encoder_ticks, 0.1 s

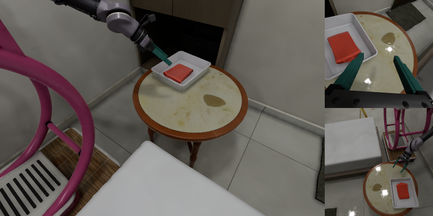R joints -51 114 -59 107 -24 -33 -38, 757 -269 671, 43 -57 -70, -67 -72 17, 73. Camera 221 -648 1065, 54 41 -73, 59 -81 -2
1463,3346,1380,3264,1780,1677,1611,73

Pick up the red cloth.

1531,3332,1384,3190,1863,1627,1467,73
